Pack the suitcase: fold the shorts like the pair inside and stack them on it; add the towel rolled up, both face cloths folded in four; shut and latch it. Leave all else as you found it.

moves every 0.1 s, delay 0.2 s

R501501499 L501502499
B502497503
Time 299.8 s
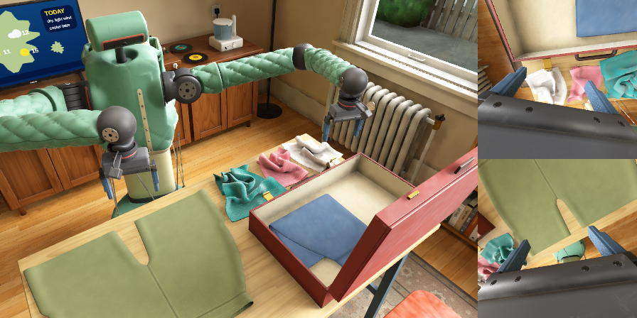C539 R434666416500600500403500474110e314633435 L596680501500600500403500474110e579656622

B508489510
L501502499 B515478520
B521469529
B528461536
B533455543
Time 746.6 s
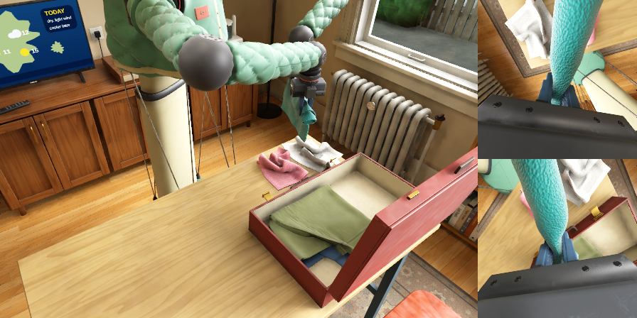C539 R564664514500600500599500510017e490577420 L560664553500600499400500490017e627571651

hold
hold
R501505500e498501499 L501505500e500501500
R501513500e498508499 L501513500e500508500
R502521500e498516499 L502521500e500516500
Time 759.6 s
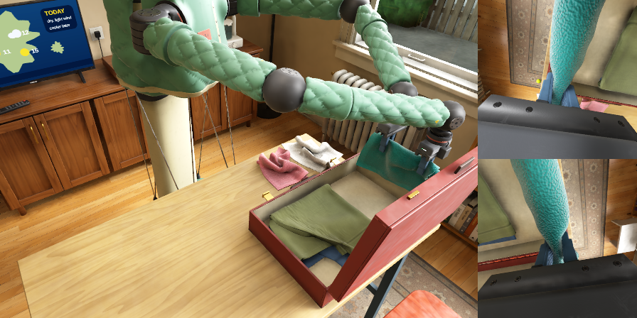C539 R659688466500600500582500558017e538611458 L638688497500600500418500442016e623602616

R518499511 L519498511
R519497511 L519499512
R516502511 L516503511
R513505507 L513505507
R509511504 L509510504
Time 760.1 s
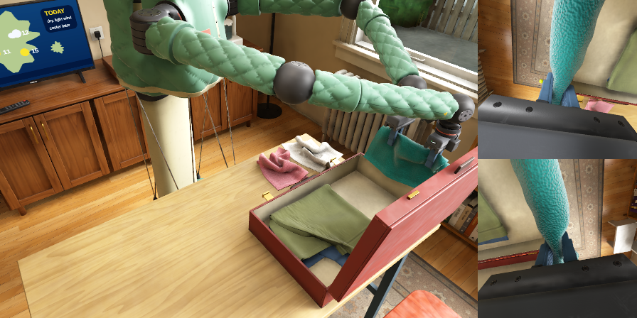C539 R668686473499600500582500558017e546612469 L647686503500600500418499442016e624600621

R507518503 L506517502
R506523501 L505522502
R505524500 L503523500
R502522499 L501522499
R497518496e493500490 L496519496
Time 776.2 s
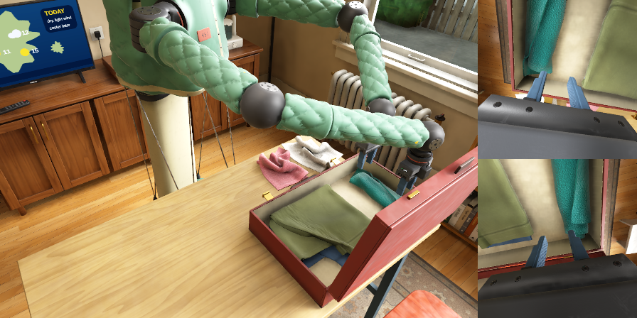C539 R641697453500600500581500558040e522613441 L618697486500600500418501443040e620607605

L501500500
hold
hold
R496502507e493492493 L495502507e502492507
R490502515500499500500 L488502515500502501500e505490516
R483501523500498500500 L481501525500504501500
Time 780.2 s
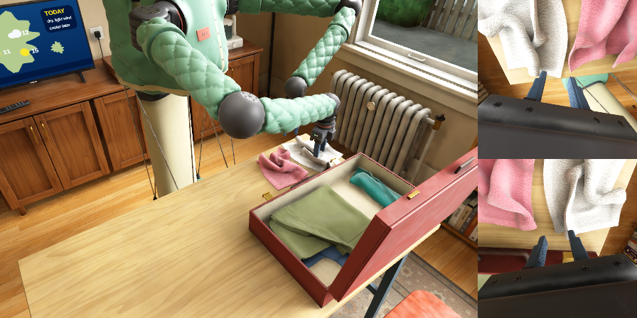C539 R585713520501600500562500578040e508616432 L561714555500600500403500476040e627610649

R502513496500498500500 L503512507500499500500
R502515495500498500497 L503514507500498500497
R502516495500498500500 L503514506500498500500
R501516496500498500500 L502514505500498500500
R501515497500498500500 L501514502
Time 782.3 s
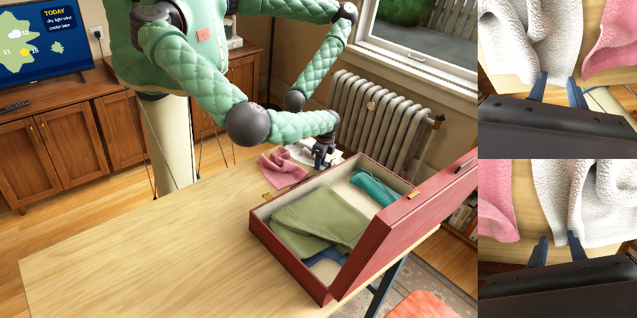C539 R589730521500600500558500582037e512626436 L562731559500600500404500472037e626621651

R499490496500500501490
R498491494
R497493493
R498497495
hold
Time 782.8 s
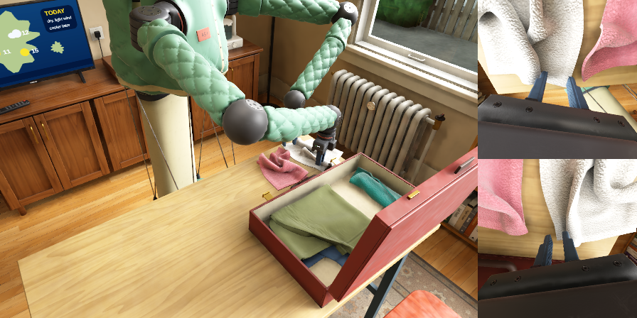C539 R587724519499600500558500582020e510623434 L562731559500600500404500472037e626621651

hold
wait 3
R500502500
hold
hold
hold
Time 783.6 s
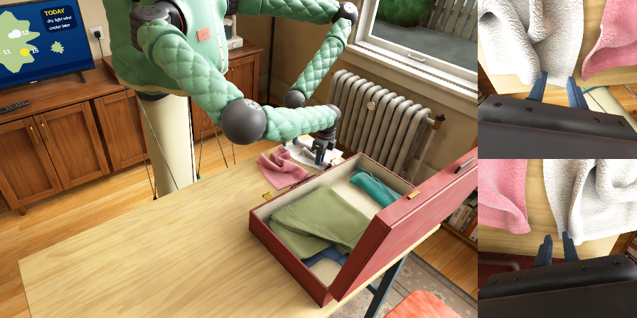C539 R587724519499600500558500582020e510622434 L562731559500600500404500472037e626621651

R502507499500500499491
R503512499500500499487
R503514500
R504514500500500500482
R503514501
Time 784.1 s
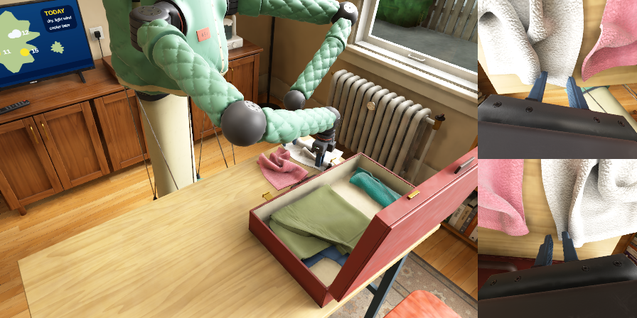C539 R588727519500600500558500582004e510625434 L562731559500600500404500472037e626621651

R503513502e502502502
Re502498501
R501503500
hold
hold
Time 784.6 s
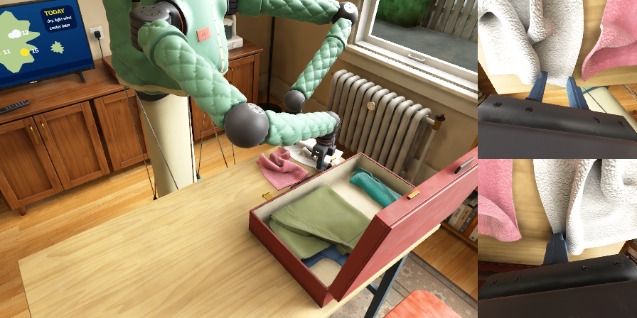C539 R589731520500600500558500582000e512627436 L562731559500600500404500472037e626621651

hold
R501503499
R501504499
hold
R500503500
R500503500
R501503499
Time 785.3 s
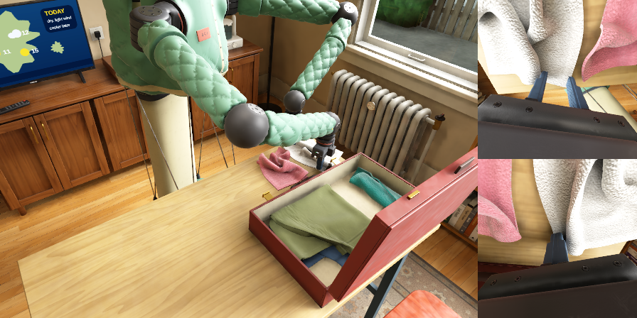C539 R589732520500600500558500582000e512627436 L562731559500600500404500472037e626621651

R501503499
R501504499
R500504498
R498503496
R497503494
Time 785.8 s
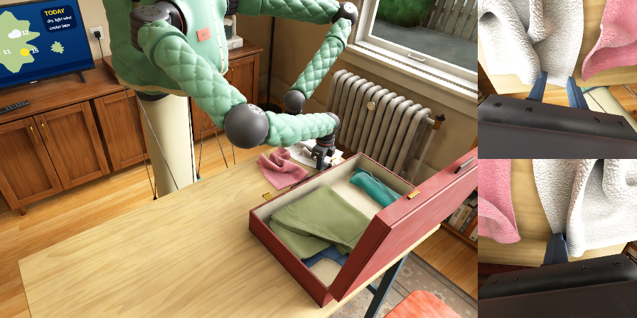C539 R589733520500600500558500582000e512628436 L562731559500600500404500472037e626621651

R496503492
R495503492
R495503492
R496503492
R497503493
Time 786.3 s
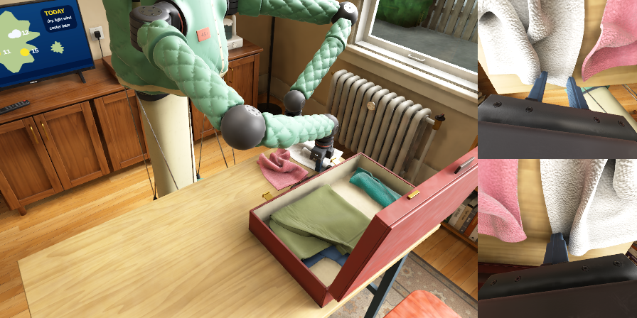C539 R586733517500600500558499582000e509627434 L562731559500600500404500472037e626621651

R497503494
R498503495
hold
R500503498
hold
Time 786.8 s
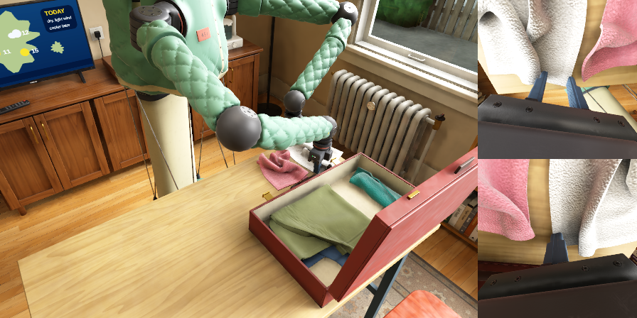C539 R585733515500600500558499582000e507627432 L562731559500600500404500472037e626621651

hold
R500501499
R500499499
R501497500
R502496501499500500514
R503498502499502500500
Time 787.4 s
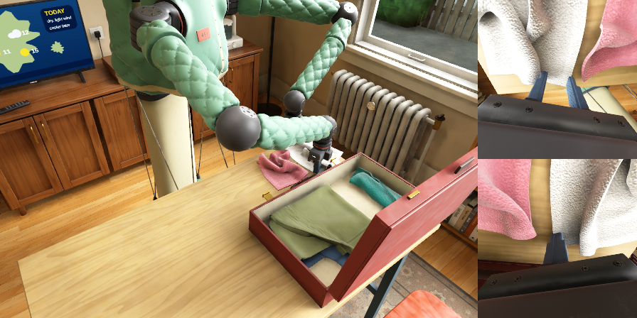C539 R585732514500600500558500582000e506626432 L562731559500600500404500472037e626621651

R504501504500503501526 L501502500500499500497
R505502505501503501500
R505503505500503500506 L501502499500500500496
R504503504
R503503502 L500502499
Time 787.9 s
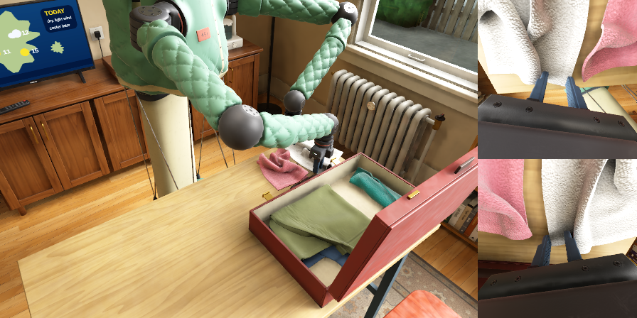C539 R586731517500600500562500579032e509627434 L562731559500600500404500471033e626621651

R502503501
hold
L501502499
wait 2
R501503499 L501503499
R501504499 L500504499
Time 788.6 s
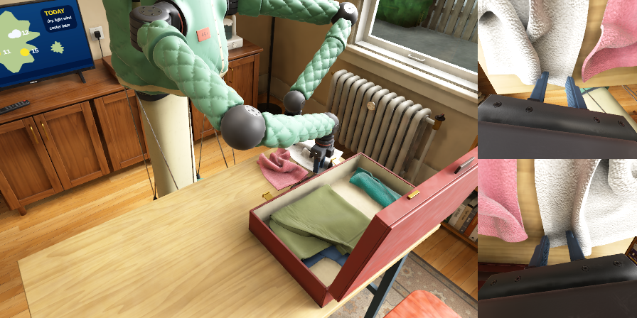C539 R587732518500600499562501579032e510627434 L562731559500600500404500471033e626621651

R500504499 L500504500
R500504499 L501504500
R501505500 L501504499
R501505500 L501504499
R501505499 L501504499
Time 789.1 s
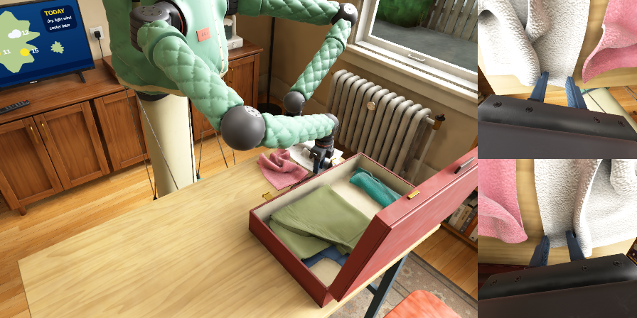C539 R587733518500600499562500579032e510628435 L562732559500600500404500471033e625622651

R501505499500500500493 L501505499501500501492
R501504499
R501504499500500500493 L501504499500500500500
hold
R500505499500501500495 L500504500500500500495
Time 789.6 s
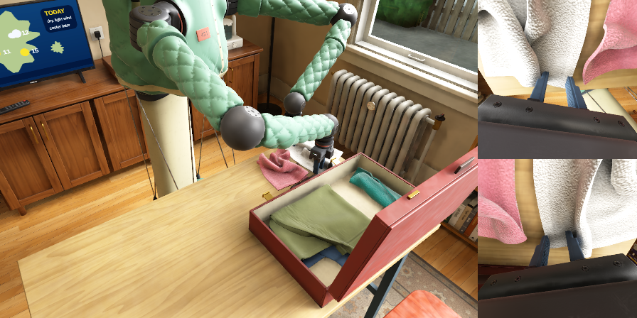C539 R587733518500600499562500579025e510628435 L562733559500600500404500471026e625623651

hold
R500504499500500501494 L500504500500500500494
hold
R501504499500500500495 L500504500500500500495
hold
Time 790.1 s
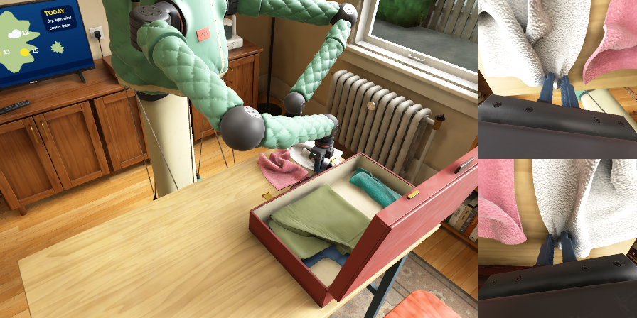C539 R587733518500600500562500578015e510628435 L562733559500600500404500471015e625623651

R500505499500500500497 L500504500500500501497
hold
R500504498
L501504500501500500500
hold
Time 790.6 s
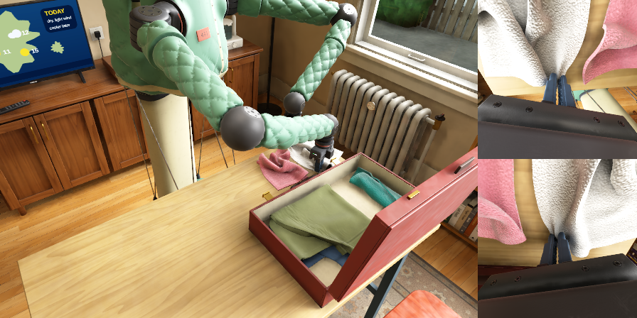C539 R587733518500600500562500578006e509628435 L562733559500600500404500471006e625623651

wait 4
R500505499
hold
hold
R500504499
hold
hold
R500505499
hold
R500504499
hold
hold
hold
R500505499
hold
hold
R500504499
L500505500
R501505499
L501504500
hold
R500504499
hold
hold
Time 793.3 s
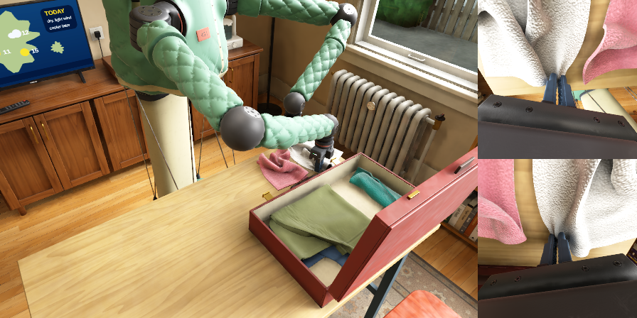C539 R587733518500600500562500578006e509628435 L562733559500600500404500471006e625623651

hold
R501505499
hold
hold
R500504499
hold
R501505499
hold
hold
R501504499
hold
hold
hold
R501505499
hold
R501504499
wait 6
R501505499
hold
hold
R500499500500503500500 L500500501500499500500
R500493502500506500500 L500493502500498500500
R501485505500509500500 L500485504500497500500
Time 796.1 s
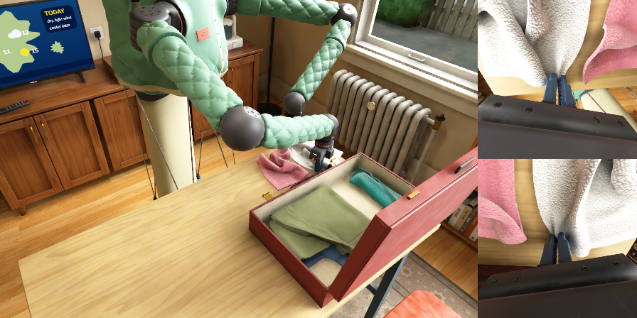C539 R587733518500600500563500578005e509628435 L562733559500600500404500471006e625623651

R501477506500510500500 L501477505500495500500
R503472507501510501500 L502473506500494500500e502480513
R505472507501509501500 L504472506500493500500
R506472506500508500500 L505471506500492500500
R506472505500507500500e504480499 L506471505501492500500
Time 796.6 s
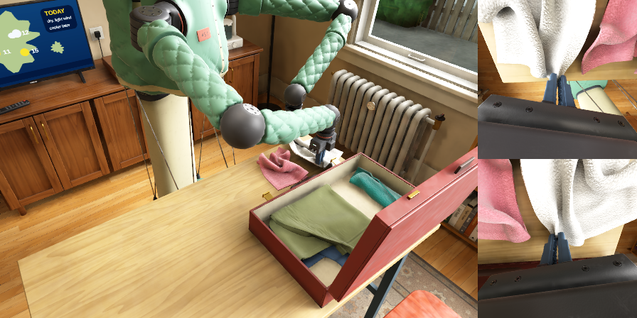C539 R588721521500600500575500566005e510624434 L562721562500600500407500463006e626615658

R506470503500507500500 L507470504501494500500
R504470502500506500500 L506470502500496500500
R503471500500505500500 L505471502e500477513
R503470500500504501500 L505471502501499500500
R503470499500503501500 L505470501501499500500
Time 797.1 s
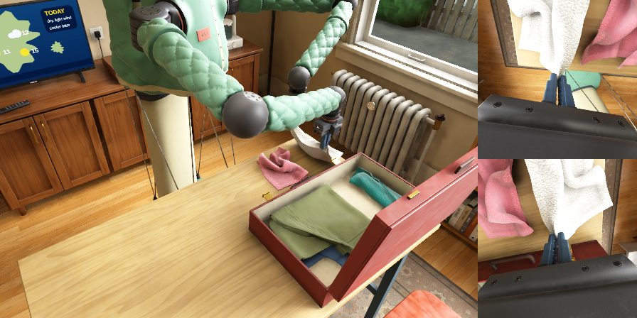C539 R590704523500600500583500556005e511615433 L565704565500600499412500453006e626605665

R503472499500503500500 L505471500500498501500
R504470498500504500500 L504470499
R502471498500504500500 L503471499e498477506
R500472497501505500500 L502472498501502500500
R499472494501505500500e493479494 L501472496501504500500
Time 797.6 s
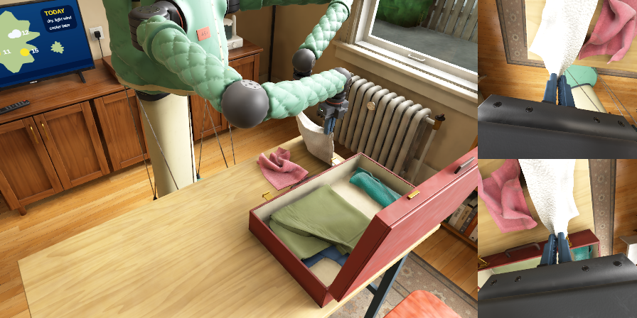C539 R591687523500600500586500550005e510607432 L567687566500600499413499451006e625595670

R496473492500506501500 L501472494500505500500
R494473491500506501500 L501473494500506500500
R492472489500506500500 L500472493500506500500e498477497
R490474488500505500500 L499474492500505500500
R488474486500505500500 L499474491501505500500
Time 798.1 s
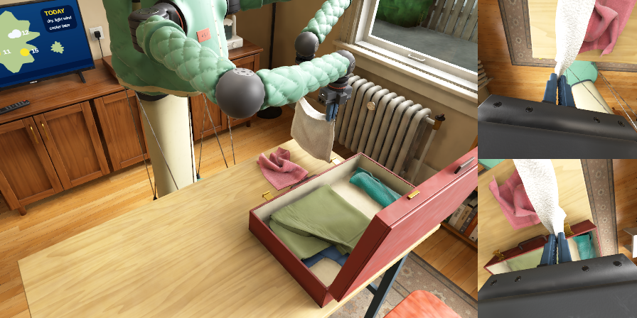C539 R589671520500600500591500541005e505598428 L568671564500600500409500459006e624585671

R488477485500505501500 L499476491501505500500
R490480487500504501500 L499480491500505500500
R493487491500503500500 L499487493500503500500
R497494495500502500500 L500494497
hold
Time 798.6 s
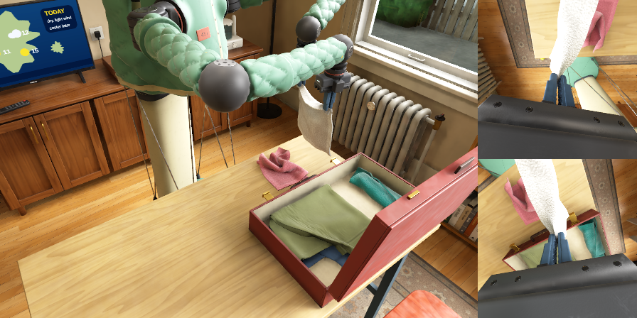C539 R583657514500600500594500533005e497592424 L566657560500600500405500468006e624578668

hold
hold
hold
L501501499
hold
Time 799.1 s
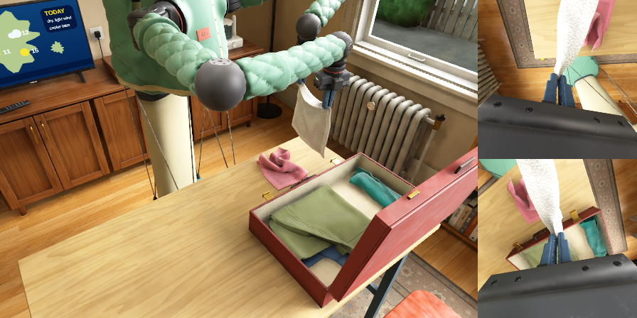C539 R582656513500600500595500532005e496591423 L566656560500600500405500468006e624578668

R501501499
hold
hold
hold
L501502499500501500500
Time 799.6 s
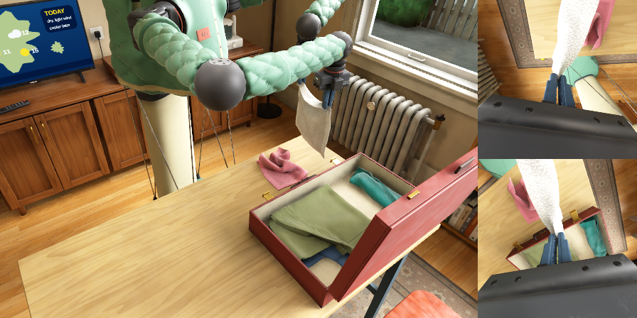C539 R582656513500600500595500532005e496591423 L566656560500600500405500468006e624578668

hold
hold
hold
hold
hold
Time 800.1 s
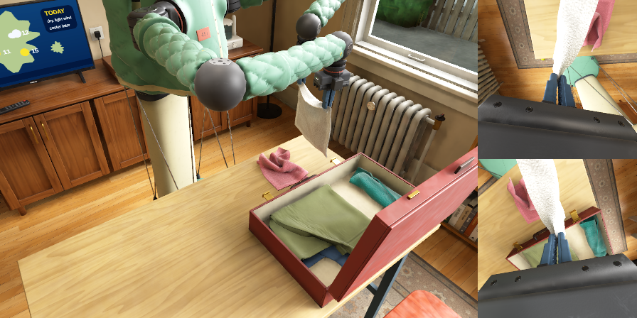C539 R582656513500600500595500532005e496591424 L566656560500600500405500468006e624578668

hold
hold
hold
hold
hold
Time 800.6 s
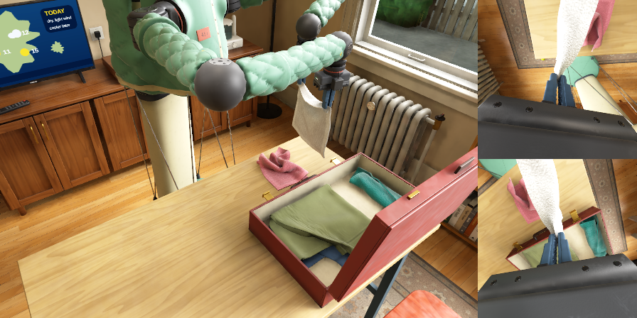C539 R582656513500600500595500532005e496591424 L566656560500600500405500468006e624578668

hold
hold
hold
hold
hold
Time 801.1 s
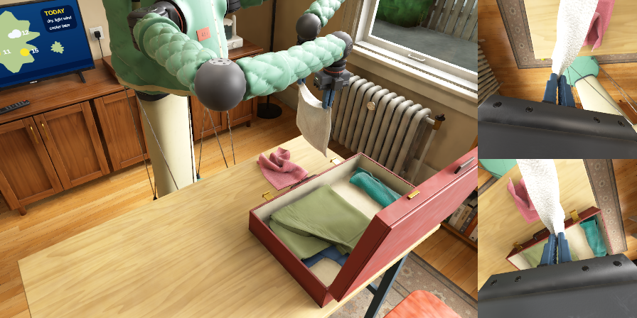C539 R582656513500600500595500532005e496591424 L566656560500600500405500468006e624578668

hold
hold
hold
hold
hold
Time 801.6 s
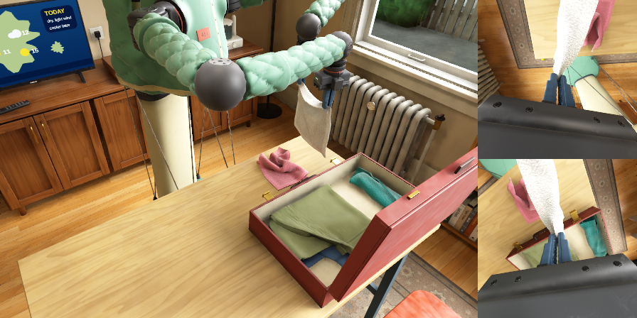C539 R582656513500600500595500532005e496591424 L566656560500600500405500468006e624578668

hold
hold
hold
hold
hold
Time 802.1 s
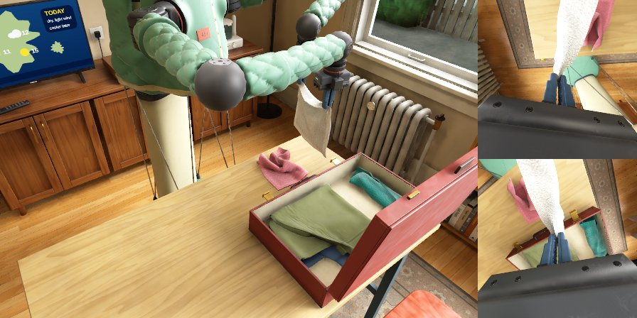C539 R582656513500600500595500532005e496591424 L566656560500600500405500468006e624578668

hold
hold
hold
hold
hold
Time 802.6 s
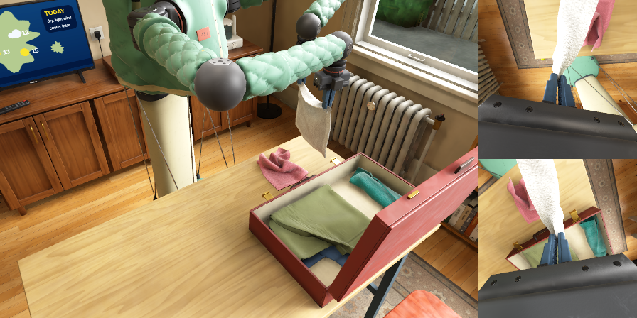C539 R582656513500600500595500532005e496591424 L566656560500600500405500468006e624578668

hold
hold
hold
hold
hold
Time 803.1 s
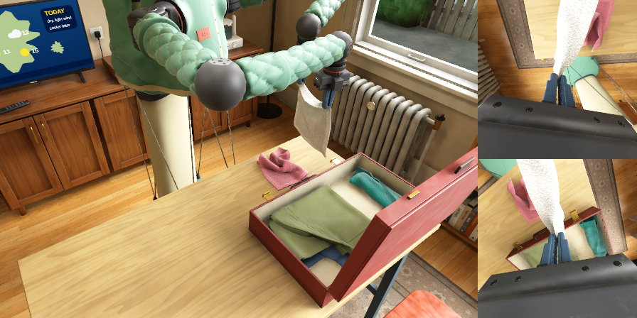C539 R582656513500600500595500532005e496591424 L566656560500600500405500468006e624578668

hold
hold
B499500499
B494498490
B486496476
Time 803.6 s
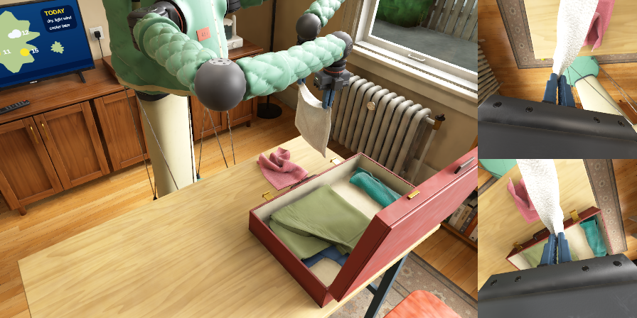C539 R582656513500600500595500532005e496591424 L566656559500600500405500469006e624578668

B477495461
B469493448
B464492439
B461491433
B460491432
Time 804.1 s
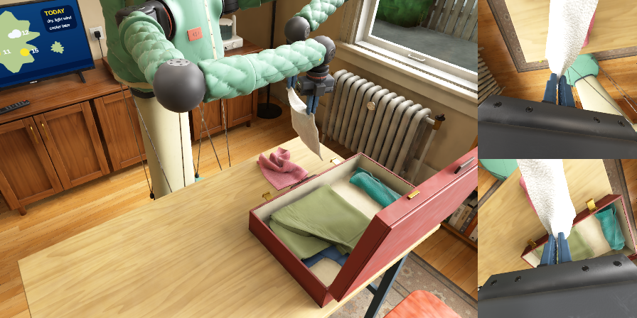C539 R557656499500600500598500519005e452591422 L548656547500600500402500482006e618578642

B461491436
B465492442
B472494452
B480495465
B490497482
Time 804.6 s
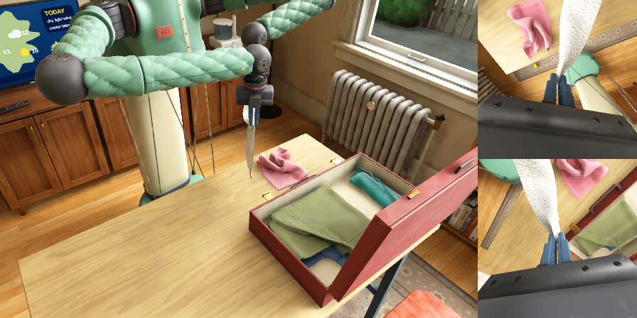C539 R509656483500600500600500495005e394591432 L512656532501600500400501505006e604578610

hold
hold
hold
hold
L497499501500500500500
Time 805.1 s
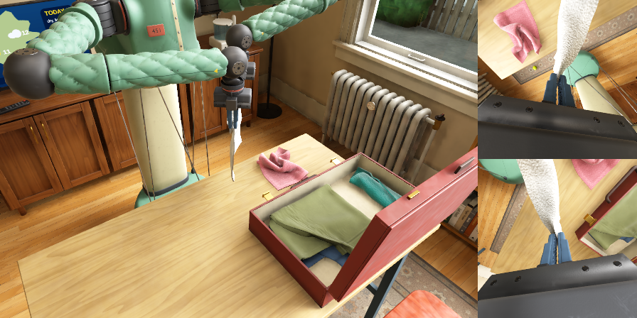C539 R501656481500600500600500491005e385592435 L506657530500600500400500510006e602578605

hold
hold
hold
hold
hold
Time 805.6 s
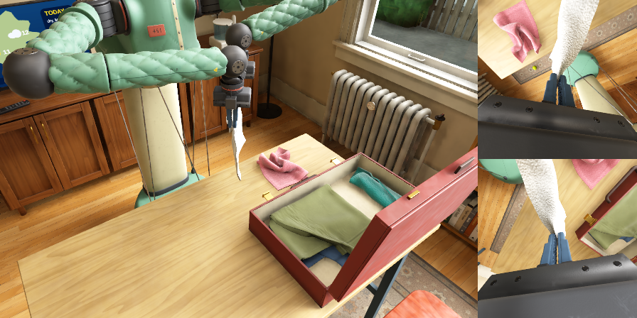C539 R500656482500600500600500491005e386591435 L505656530500600500400500510006e602578606

hold
hold
hold
hold
hold
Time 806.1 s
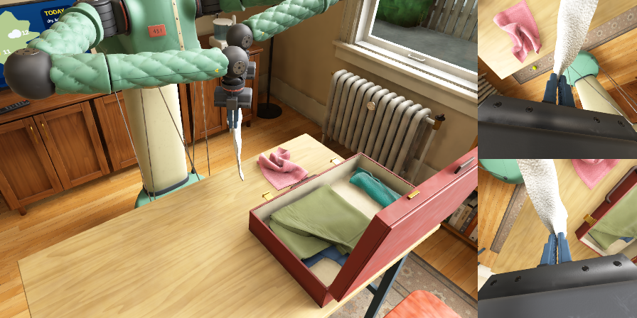C539 R500656482500600500600500491005e386591435 L505656530500600500400500510006e602578606

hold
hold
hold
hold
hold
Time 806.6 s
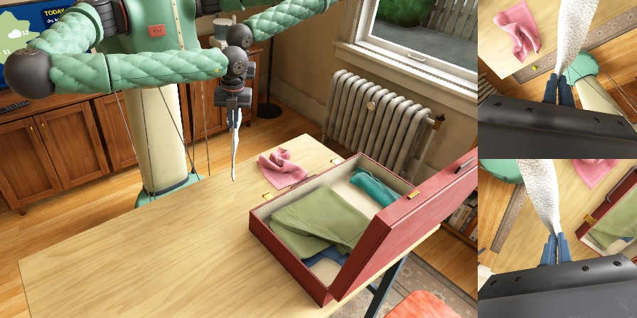C539 R501656482500600500600500491005e386591435 L505656530500600500400500510006e602578606

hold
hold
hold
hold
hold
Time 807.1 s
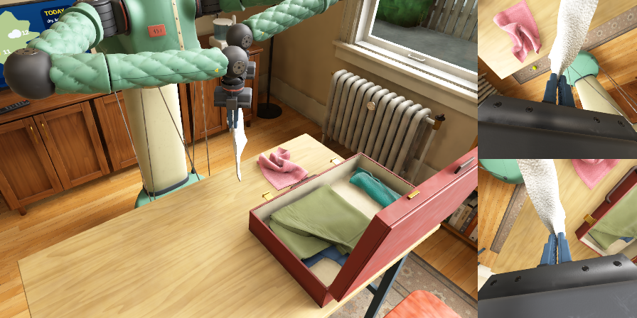C539 R500656482500600500600500491005e386591435 L505656530500600500400500510006e602578606

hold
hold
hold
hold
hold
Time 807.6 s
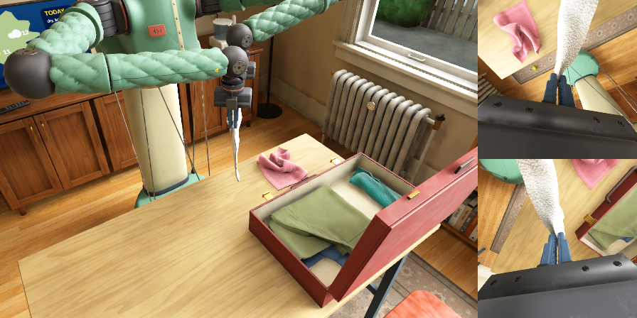C539 R500656482500600500600500491005e386591435 L505656530500600500400500510006e602578606

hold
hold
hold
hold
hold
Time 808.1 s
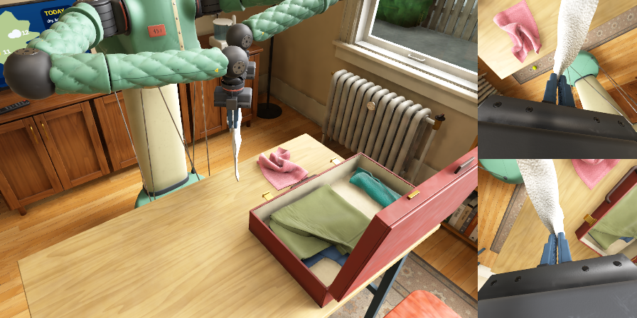C539 R500656482500600500600500491005e386591435 L505656530500600500400500510006e602578606

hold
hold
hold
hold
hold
